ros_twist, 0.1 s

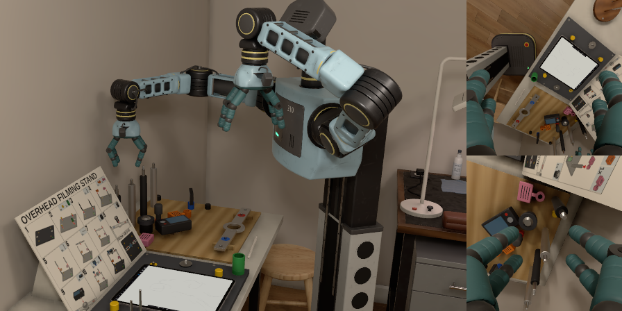R 525 -289 270, -1 0 -100, 96 -28 -1, 52, tips 18 -34 131, 19 34 131, -19 33 131, -19 -34 131. L 312 235 513, 0 0 -100, 100 0 0, 112, tips 19 66 131, 19 -66 131, -19 -66 131, -19 66 131. Base. Camera 753 1418 820, -31 -91 -29, -95 31 4

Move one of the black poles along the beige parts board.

right_twist: {linear: {x: 0.057, y: -0.032, z: -0.208}, angular: {x: 0.01, y: 0.06, z: 0.08}}
right_gripper: {position: 0.051}
right_thumb: {thumb_x: 0.000, thumb_y: 0.000, thumb_z: 0.000}
right_index: {index_x: 0.000, index_y: 0.000, index_z: 0.000}
right_middle: {middle_x: 0.000, middle_y: 0.000, middle_z: 0.000}
right_ring: {ring_x: 0.000, ring_y: 0.000, ring_z: 0.000}
left_twist: {linear: {x: 0.000, y: 0.000, z: 0.000}, angular: {x: 0.00, y: 0.00, z: 0.00}}
left_gripper: {position: 0.112}
left_thumb: {thumb_x: 0.000, thumb_y: 0.000, thumb_z: 0.000}
left_index: {index_x: 0.000, index_y: 0.000, index_z: 0.000}
left_middle: {middle_x: 0.000, middle_y: 0.000, middle_z: 0.000}
left_ring: {ring_x: 0.000, ring_y: 0.000, ring_z: 0.000}
cmd_vel: {linear: {x: 0.000, y: 0.000}, angular: {z: 0.00}}
